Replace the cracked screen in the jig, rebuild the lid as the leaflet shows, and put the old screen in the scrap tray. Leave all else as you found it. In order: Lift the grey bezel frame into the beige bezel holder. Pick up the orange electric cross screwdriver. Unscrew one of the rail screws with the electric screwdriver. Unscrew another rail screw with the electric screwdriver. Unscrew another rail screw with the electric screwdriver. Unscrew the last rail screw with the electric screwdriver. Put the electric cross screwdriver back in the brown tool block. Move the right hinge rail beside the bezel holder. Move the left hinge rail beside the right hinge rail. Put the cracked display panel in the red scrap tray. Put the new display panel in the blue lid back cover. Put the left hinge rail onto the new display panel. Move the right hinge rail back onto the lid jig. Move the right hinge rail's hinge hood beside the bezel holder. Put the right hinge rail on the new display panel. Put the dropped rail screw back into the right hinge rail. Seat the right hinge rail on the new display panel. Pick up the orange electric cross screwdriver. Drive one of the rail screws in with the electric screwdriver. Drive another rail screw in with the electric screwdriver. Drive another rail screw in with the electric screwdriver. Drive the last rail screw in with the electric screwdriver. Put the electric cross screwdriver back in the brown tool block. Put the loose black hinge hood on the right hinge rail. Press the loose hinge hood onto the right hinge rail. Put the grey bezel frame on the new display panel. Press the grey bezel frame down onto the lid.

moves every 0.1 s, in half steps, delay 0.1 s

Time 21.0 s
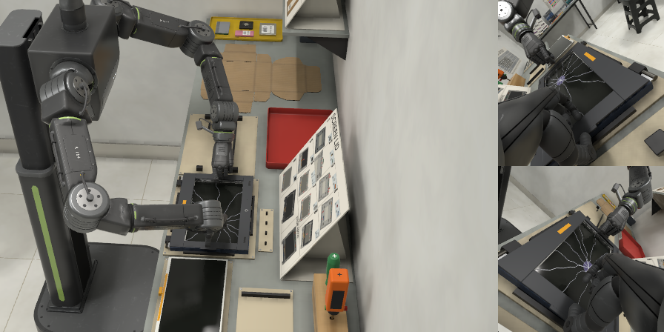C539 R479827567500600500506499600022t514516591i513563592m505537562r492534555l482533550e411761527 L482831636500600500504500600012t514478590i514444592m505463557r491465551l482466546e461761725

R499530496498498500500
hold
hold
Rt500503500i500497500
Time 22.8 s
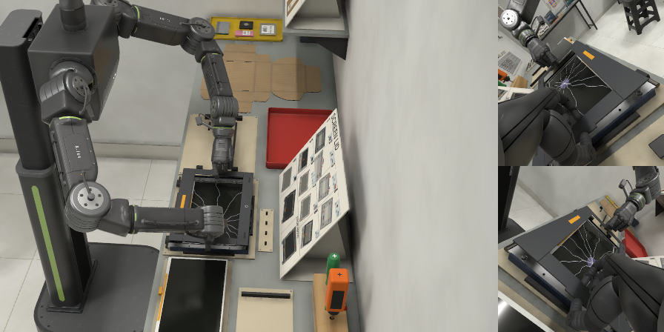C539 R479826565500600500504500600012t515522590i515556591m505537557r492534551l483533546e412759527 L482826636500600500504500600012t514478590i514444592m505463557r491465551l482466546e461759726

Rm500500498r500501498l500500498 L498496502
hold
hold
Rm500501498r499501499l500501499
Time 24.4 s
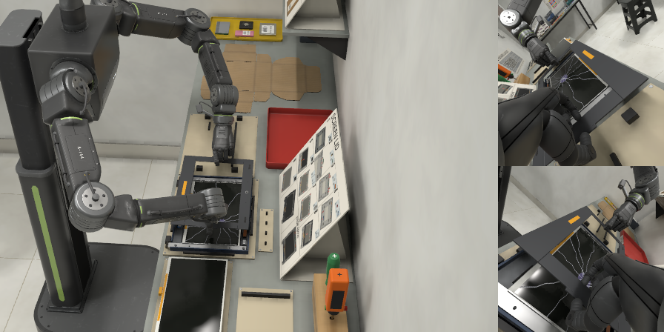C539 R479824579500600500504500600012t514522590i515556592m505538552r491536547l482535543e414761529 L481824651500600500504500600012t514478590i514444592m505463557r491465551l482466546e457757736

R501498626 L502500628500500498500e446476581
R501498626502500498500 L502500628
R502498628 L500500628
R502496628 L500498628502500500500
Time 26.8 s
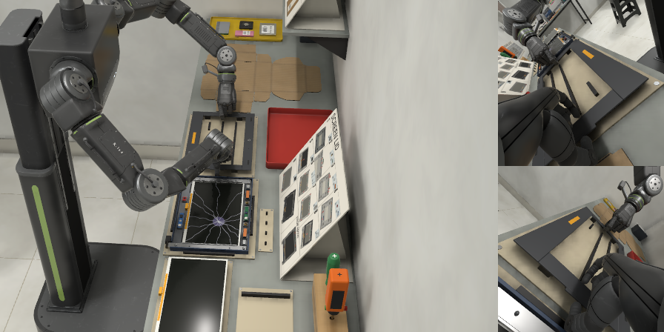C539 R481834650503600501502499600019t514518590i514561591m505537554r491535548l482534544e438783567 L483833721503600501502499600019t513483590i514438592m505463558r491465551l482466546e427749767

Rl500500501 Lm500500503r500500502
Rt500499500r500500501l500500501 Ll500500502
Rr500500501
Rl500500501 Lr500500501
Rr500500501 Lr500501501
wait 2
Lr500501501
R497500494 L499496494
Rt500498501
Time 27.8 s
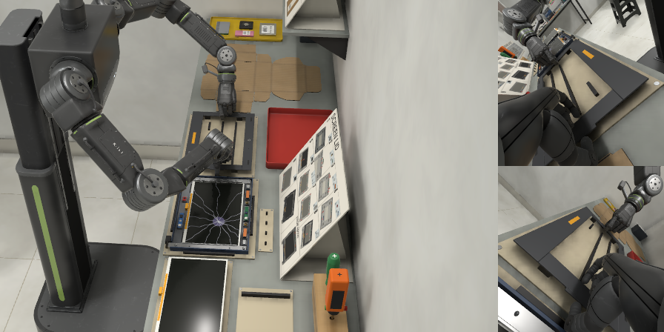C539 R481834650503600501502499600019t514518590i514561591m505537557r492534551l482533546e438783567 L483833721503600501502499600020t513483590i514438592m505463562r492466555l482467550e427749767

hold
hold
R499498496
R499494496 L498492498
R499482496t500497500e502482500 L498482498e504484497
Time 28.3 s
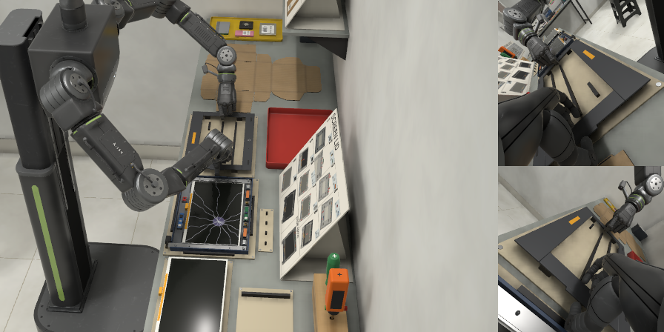C539 R481833650503600501502499600018t514518591i514561591m505537557r492534551l482533546e438783566 L483833721503600501502499600020t513483590i514438592m505463562r492467556l482467550e427748767

R497468496t500497500e500466500 L498466498e504468497
R498452498t500499500m500500501r500500501l500500501e500452502 L498452498e504452497
R498440498t500501500i499500500m500500503r500500502e502446500 L498438498e502446500
R498434500m500500504l500500502e504444499 L498434498e500444502
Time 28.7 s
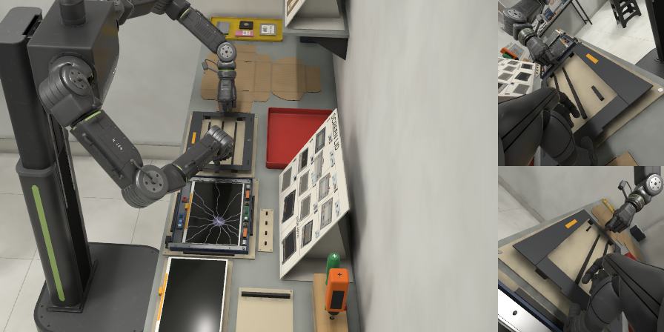C539 R481829649503600501502499600021t514515591i514561591m505537557r492534551l482533546e438778566 L483828721503600501502499600020t513483590i514438592m505463562r492467556l482467550e427744767

R498436498r500500502e504446499 L498436498e500446500
R498446498m500500502r500500502e500448502 L500444498e502450498
R498446498l501500501e500446502 L500444498e504450497
R498446498m500500501l501500501e500446502 L498446498e504448497
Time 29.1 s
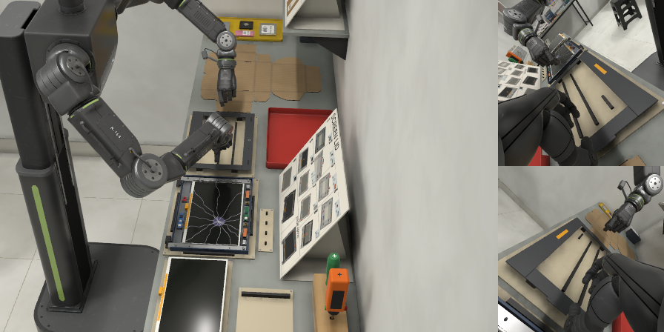C539 R481818650503600501502499600020t514517591i514561591m505537561r492534554l481533548e438769566 L483817721503600501502499600020t513483590i514438592m505463562r492467556l482467550e427734767

R498444498r500500501e502446502 L498444498e504448497
R498446498l500500501e500448502 L498446498e504448497
R498448498e500448502 L498446498e504450497
R498448498e500448502 L498448498e504450497
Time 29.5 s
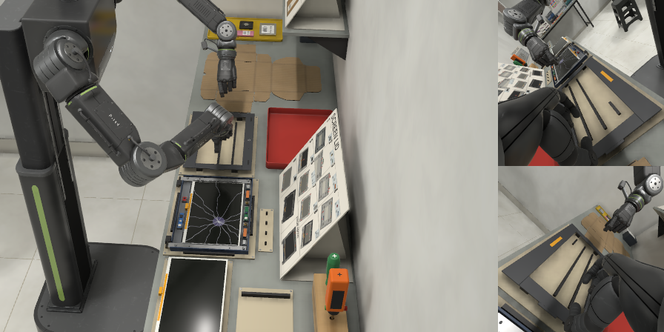C539 R481809650503600501502499600020t514517591i514561591m505537562r492534555l482533549e438760566 L483808721503600501502499600020t513483590i514438592m505463562r492467556l482467550e427725767

R498446498e502446502 L498446498e502450498
R498444498e502446502 L498444498e504448497
R498448498e500446502 L498446498e504448497
R498456498e499450504 L498456498e507452495
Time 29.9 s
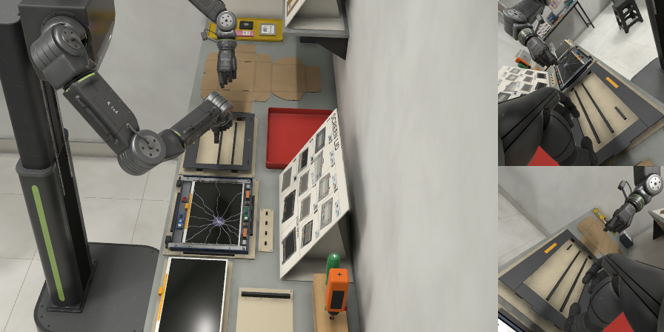C539 R481800650503600501502499600020t514517591i514561591m505537562r492534555l482533550e438750566 L483799721503600501502499600020t513483590i514438592m505463562r492467556l482467550e427716767

R498470498e499462504 L498470498e507466495
hold
hold
hold
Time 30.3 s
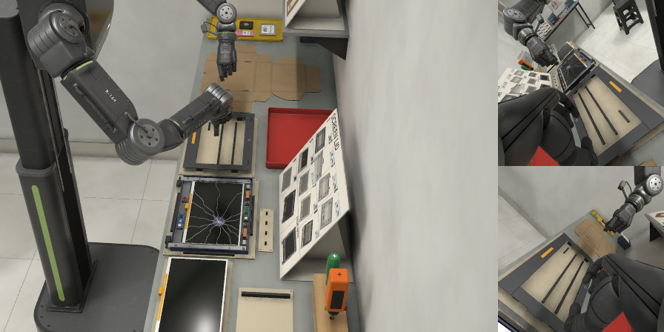C539 R481795650503600501502499600020t514517591i514561591m505537562r492534555l482533550e438743566 L483794721503600501502499600020t513483590i514438592m505463562r492467556l482467550e427709767

R504484487500508500500 L491488485500494500500
R510470476500516500500 L482480471500486500500
R518464458500528500500 L468484449498474502500
R524468445500538500500 L456492431498464502500
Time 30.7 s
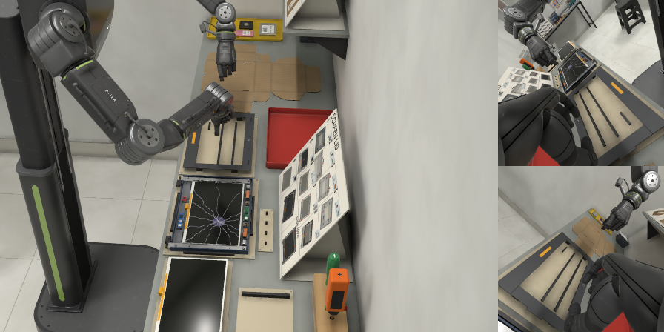C539 R482793648503600501506499600020t514517591i514561591m505537562r492534555l482533550e438743565 L482793719503600501499499600020t513483590i514438592m505463562r492467556l482467550e426709767

R530472435500544502500 L450500420498458502500
R532474433500546502500 L449502416498456500500
R534474432500546502500 L449504416498458500500
R532474433500546500500 L450502418496460503500
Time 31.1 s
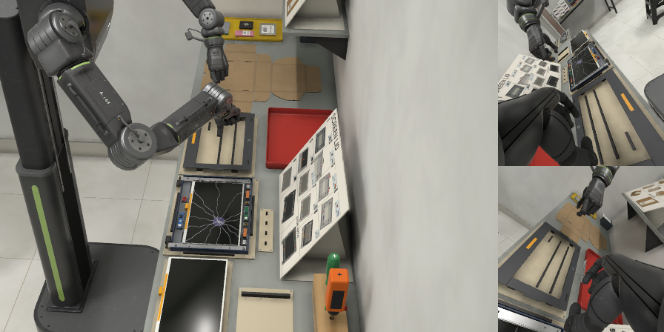C539 R487787637502600500533499595020t514517591i514561591m505537562r492534555l482533550e434741556 L474793706501600502474498596020t514483590i514438592m505463562r492467556l482467550e423707769

R532474433500546500500 L456500431496466503500
R532474433500546500500 L467500445496472501500
R532474433500548500500 L480500467498482500500
R532474433500548500500
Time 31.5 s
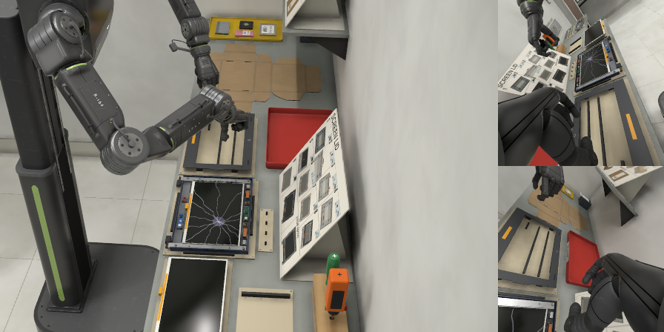C539 R493783626501600500557499582020t514517591i514561591m505537562r492534555l482533550e430739550 L467793694500600501456499590020t514483590i514438592m505463562r492467556l482467550e423710768

R532474433500546500500
R534474432500546500500 L498498498
R534474432500546500500
R532476433500546502500
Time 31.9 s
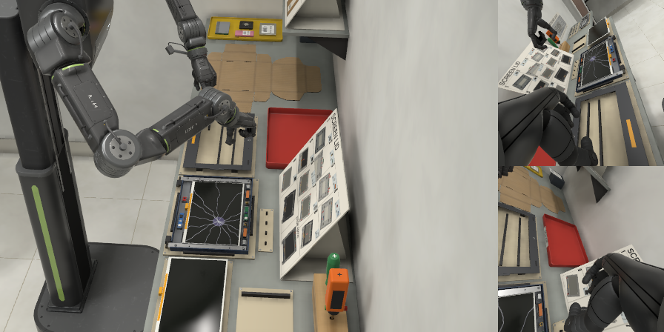C539 R499779616501600500575499566020t514517591i514561591m505537562r492534555l482533550e428738547 L466793693500600500454500589020t514483590i514438592m505463562r492467556l482467550e423711768

R532476435500546502500
R531476437500544500500
R526478446498538500500
R518482458498530500500
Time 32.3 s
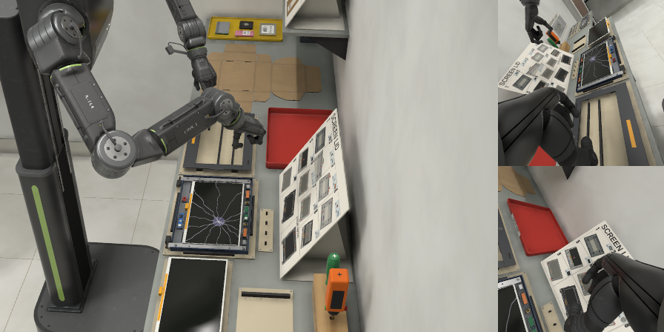C539 R505775603500600500591500540020t514517591i514561591m505537562r492534555l482533550e427736545 L466793693500600500454500589020t514483590i514438592m505463562r492467556l482467550e423711768

R512488475
R504494489500508500500
R499498496
hold
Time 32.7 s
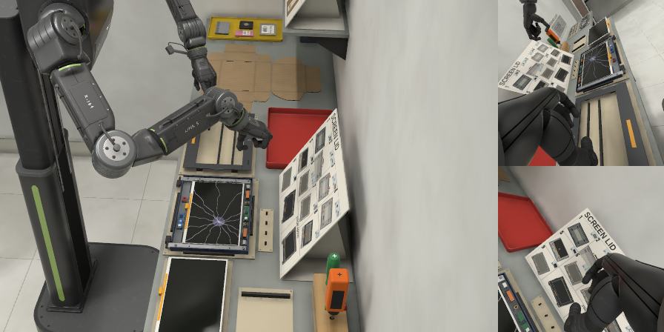C539 R508773599500600500595500531020t514517591i514561591m505537562r492534555l482533550e427736545 L466793693500600500454500589020t514483590i514438592m505463562r492467556l482467550e423711768

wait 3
R496498501
hold
hold
R498500500
hold
hold
R498498500
Rt500500501i500501502m500500501
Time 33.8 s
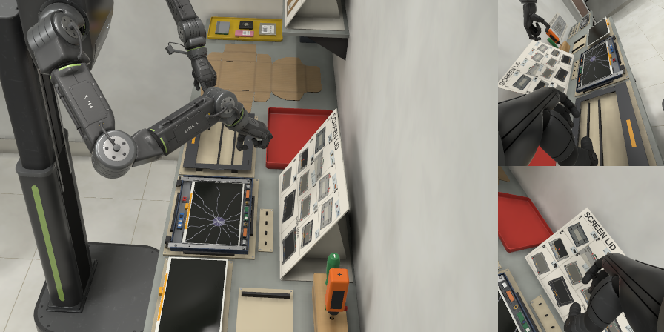C539 R508773600500600500595500531020t514517591i514562591m505537562r492534555l482533550e427736545 L466793693500600500454500589020t514483590i514438592m505463562r492467556l482467550e423711768

Rt501496507i500507509m500500510r500499504l501499501
Rt501486512i501517513m499508527r499501522l501497511
Rt499477511i503522510m498533539r497523543l499508532
Rt499477506i504517505m499550532r498551541l494535539
Rm499538517r499551524l493553525
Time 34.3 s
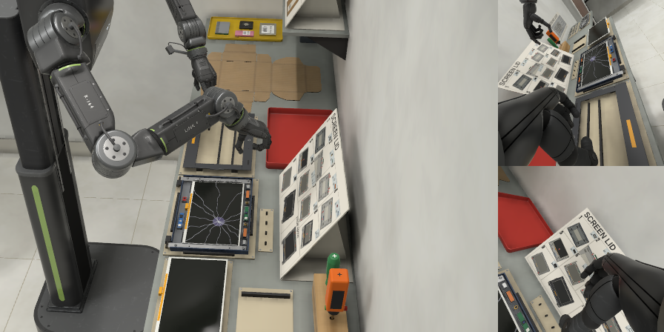C539 R508773600500600500595500531055t514500603i515582605m504553597r490542589l483533572e427736545 L466793693500600500454500589020t514483590i514438592m505463562r492467556l482467550e423711768

Rt499494499i502504499m500523502r500531506l495544507
Rm500511499r500513499l499525495
Rm500507499r500508499l500510496
Rr500506499l500505497
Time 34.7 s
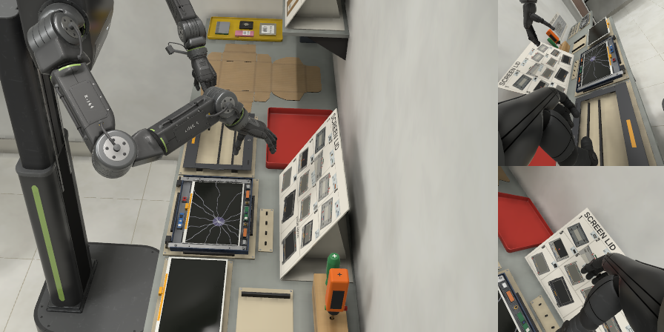C539 R508773600500600500595500531081t513490603i518588604m503588605r489586603l476584588e427736545 L466793693500600500454500589020t514483590i514438592m505463562r492467556l482467550e423711768

Ri500501500
B501497500
B503489500
B507476500
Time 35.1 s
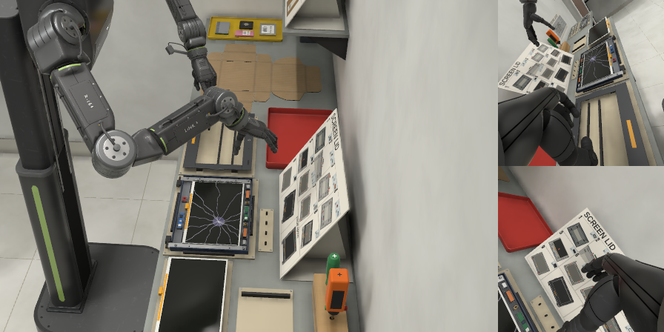C539 R508773599500600500595500531081t512490603i518589604m503589605r490590602l476586587e427736543 L467793692500600500454500589020t514483590i514438592m505463562r492467556l482467550e424711766

B511464500
B514453500
B516446500
B518441501
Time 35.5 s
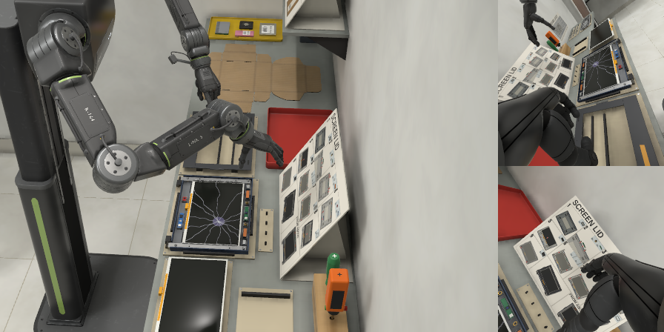C539 R512773582500600500595500531081t512490603i518589604m503589605r490590602l476587586e430736530 L471793676500600500454500589020t514483590i514438592m505463562r492467556l482467550e427711753

B519438501
B518439500
B517443500
B515449500
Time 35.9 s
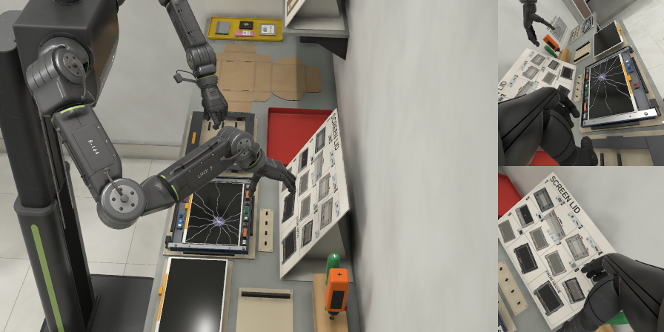C539 R518773556500600500595500531081t512490603i518589604m503589605r490590602l476587586e437736504 L477793649500600500454500589020t514483590i514438592m505463562r492467556l482467550e433711728

B513458500
B510469500
B506481500
hold
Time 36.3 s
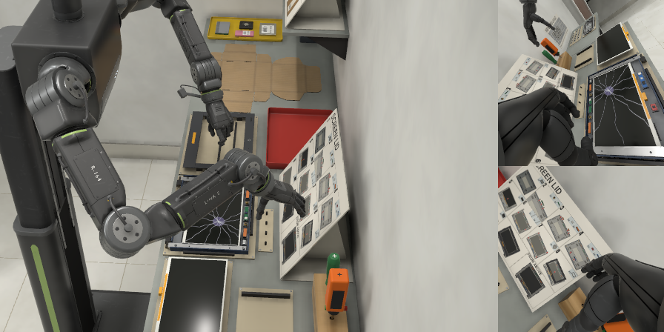C539 R523773538500600501595500531081t512490603i518589604m503589605r490590602l476587586e442736484 L482793631500600501453499589020t514483590i514438592m505463562r492467556l482467550e438711707

hold
hold
L498500500
hold
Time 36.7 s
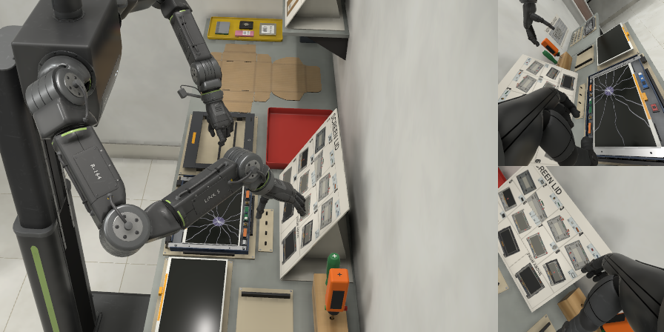C539 R522773540500600500595500531081t512490603i518589604m503589605r490590602l476587586e442736484 L481793633500600500453500589020t514483590i514438592m505463562r492467556l482467550e438711707

hold
hold
hold
hold
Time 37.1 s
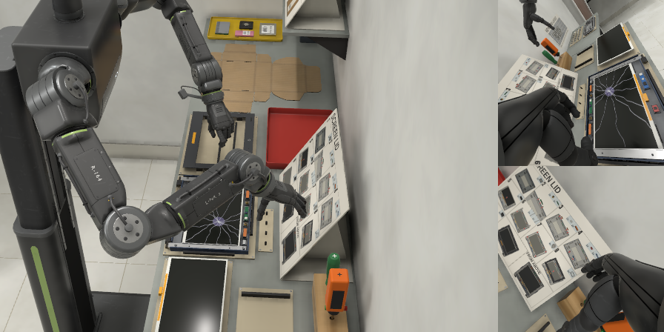C539 R523773538500600500595500531081t512490603i518589604m503589605r490590602l476587586e442736484 L482793632500600500454500589020t514483590i514438592m505463562r492467556l482467550e438711707

hold
hold
hold
hold
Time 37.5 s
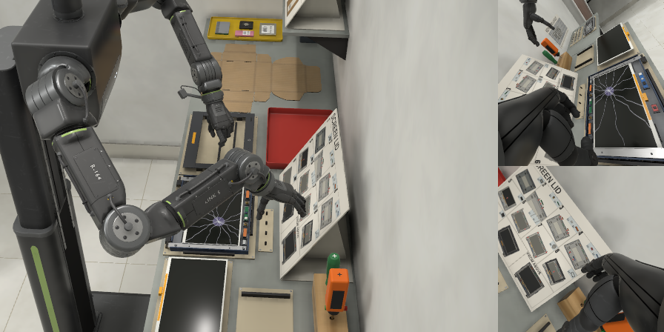C539 R523773539500600500595500531081t512490603i518589604m503589605r490590602l476587586e442736484 L481793632500600500453500589020t514483590i514438592m505463562r492467556l482467550e438711707

hold
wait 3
R510498480500504500500
R527496458500508500500
R544494433500514500500
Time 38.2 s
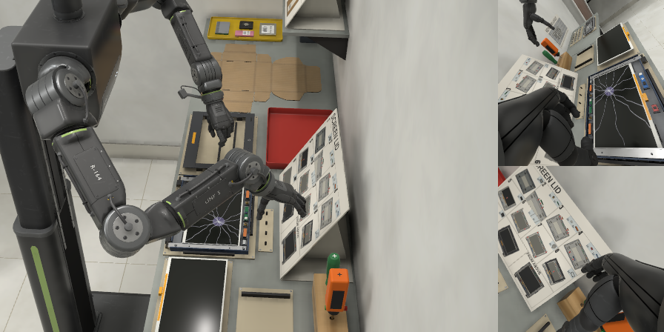C539 R523773538500600500595500530081t512490603i518589604m503589605r490590602l476587586e442736484 L481793632500600500453500589020t514483590i514438592m505463562r492467556l482467550e438711707

R555494416500518500500
R564494407500522500500
R567494402500522498500
R569492401500522498500
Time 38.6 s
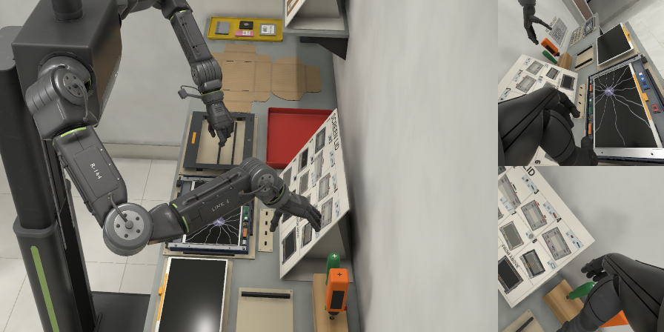C539 R532773526499600500598501521081t512490603i518589604m503589605r490590602l476587586e444734483 L481793632500600500453500589020t514483590i514438592m505463562r492467556l482467550e438711707

R567492400500522498500
R565492402498522498500
R560492409498520498500
R551494423498516498500
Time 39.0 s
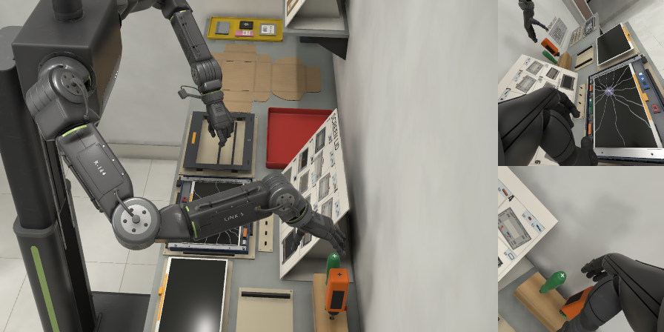C539 R544772509499600501600501509081t512490603i518589604m503589605r490590602l476587586e449730485 L481793632500600500453500589020t514483590i514438592m505463562r492467556l482467550e438711707

R538494442500512498500
R522496465500508498500
hold
hold
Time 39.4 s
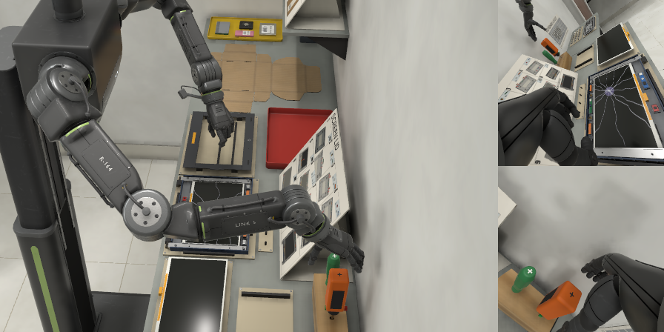C539 R552771498499600501600501501081t512490603i518589604m503589605r490590602l476587586e454727487 L482793632500600500453500589020t514483590i514438592m505463562r492467556l482467550e438711707

hold
R498498500
hold
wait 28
R506516501500498500500r500499500
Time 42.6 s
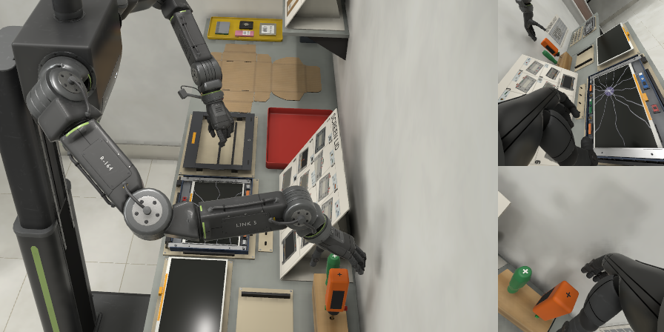C539 R552771497500600500600500500081t512490603i518589604m503589605r490590602l476587586e454727487 L481793632500600500453500589020t514483590i514438592m505463562r492467556l482467550e438711707

R514536501498496500500t500502501i500497501m500497500r500497500l500499501
R515556503
R513566502498496500500t500505501i500495501l500498501
R504570501t500506501r500497500l500498501
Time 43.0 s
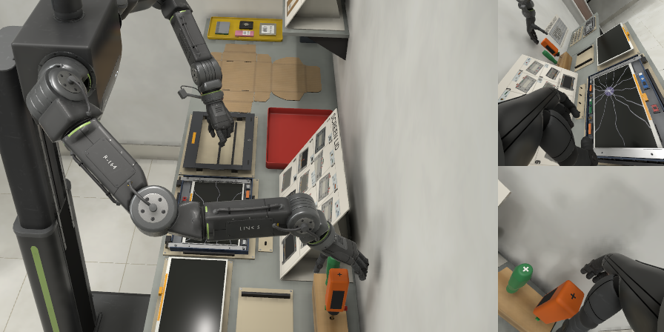C539 R555777497500600500600500502081t512491604i518587605m503587605r490587602l476586587e457728491 L481793632500600500453500589020t514483590i514438592m505463562r492467556l482467550e438711707

R500568500t500512502i500494501m500498500r500495500l500497502
R496560501500500498500t500502500i500497500m500495500r500496500l500499501
R496550501t500511501i500494501m500496500r500497500l500498501
R496532501t500497499i500501500m500498500
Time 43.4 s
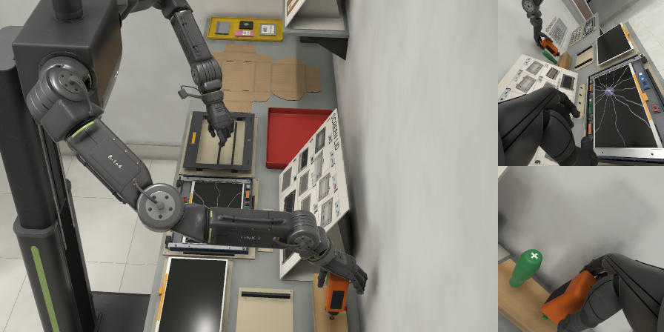C539 R555789497500600500600500503070t513500605i518581606m503584605r490583602l476584588e459731496 L481793632500600500453500589020t514483590i514438592m505463562r492467556l482467550e438711707

Ri500501500m500499500
hold
Rt500501499i500499499m500497500r500498500
Rt500505500i500496500m500495500r500496500l501499501
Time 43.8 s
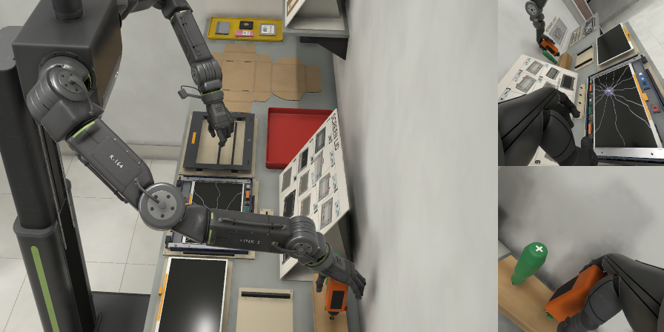C539 R555792498500600500600500503071t512498604i518581606m503582605r490582602l476582589e459732498 L481793632500600500453500589020t514483590i514438592m505463562r492467556l482467550e438711707

Rt500506500i500496500m500495500r500496500
Rt500506500i500495500m500495500r500496500l500497501
Rt500506500i500495500m500495500r500495500l500495502
Rt500506500i500495500m500495500l500495502
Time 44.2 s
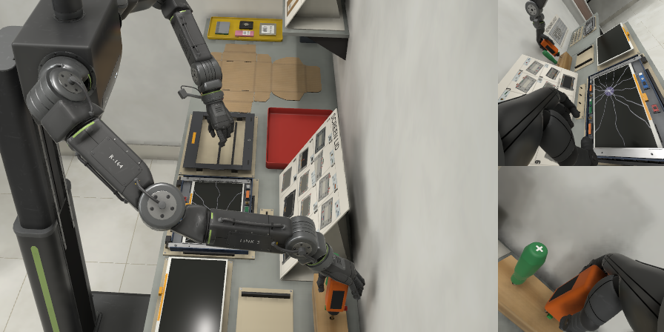C539 R555792498500600500600500503059t513505604i518576605m503576605r490577602l477579590e459732498 L481793632500600500453500589020t514483590i514438592m505463562r492467556l482467550e438711707

Rt500505500i500495500m500495500r500495500l500495501
Rt500505500i500495500m500495500r500495500l500495500
Rt500505500i500495500m500495500r500495500
Ri500495500m500495500r500495500l500496500
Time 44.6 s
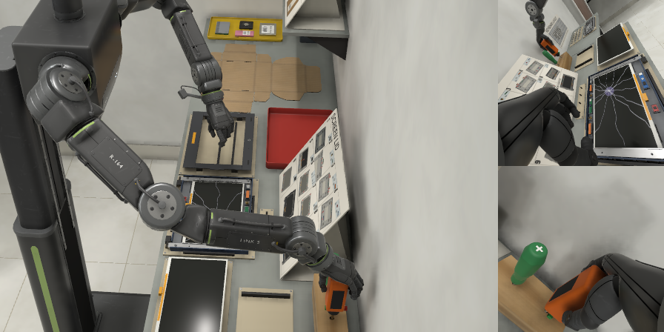C539 R555792498500600500600500503046t513511604i518570605m503570605r490571602l477571592e459732498 L481793632500600500453500589020t514483590i514438592m505463562r492467556l482467550e438711707

Rt500504500i500495500m500495500r500495500l500495500
Rt500499500i500495500m500495500r500495500l500495500
Ri500495500m500495500r500495500l500496500
Ri500501500m500495500r500495500l500496500
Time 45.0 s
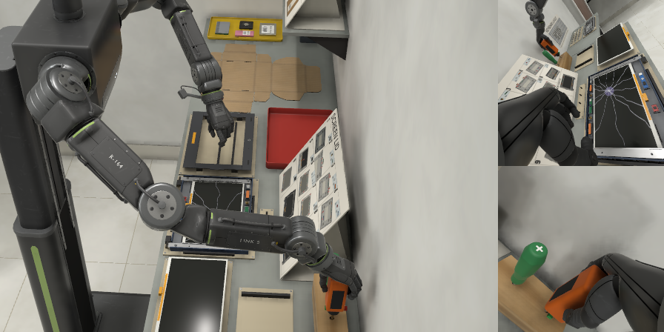C539 R555792498500600500600500503040t513511604i518564605m503564605r490564602l477565592e459732498 L481793632500600500453500589020t514483590i514438592m505463562r492467556l482467550e438711707

Ri500502500m500495500r500495500l500495500
Rt500508500i500496500m500499500r500495500l500495500
Rt502523496i500487498m500496499
Rt503536489i499481495m500493497r500495499
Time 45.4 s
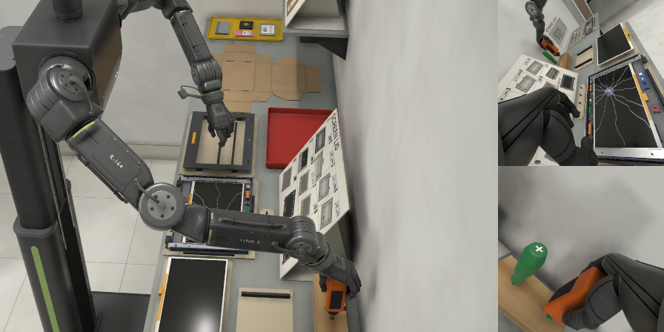C539 R555792498500600500600500503038t513512605i518562606m503562606r490561603l477560592e459732498 L481793632500600500453500589020t514483590i514438592m505463562r492467556l482467550e438711707

Rt503538487i499481494m500490496r500494498
Rt503538487i499478494m500488496r500493498l500499500
Rt502537487i500478494l500498500
hold
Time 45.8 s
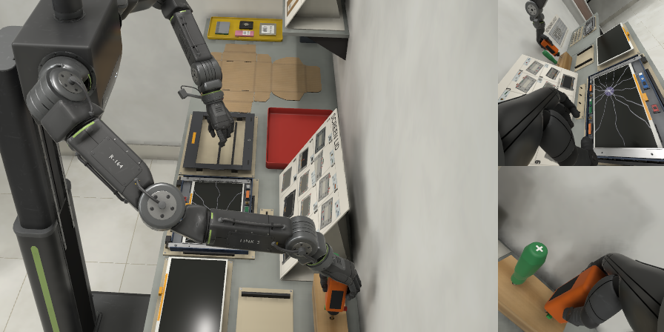C539 R555792498500600500600500503036t514514604i517562605m503562605r489560602l477559592e459732498 L481793632500600500453500589020t514483590i514438592m505463562r492467556l482467550e438711707

hold
R498470500t503541483i500476492m501487496l500499500 L501500482491502496500t500502500i500499499
R498440500t503543481i499474491r501493498 L501500463482504491500t500503500i500498499
R498410498t503544480i499474491m501486495 L503500440471508487500t500505500i500496499
R496398499e495470464 L502500426463510485500t500502500i500497500
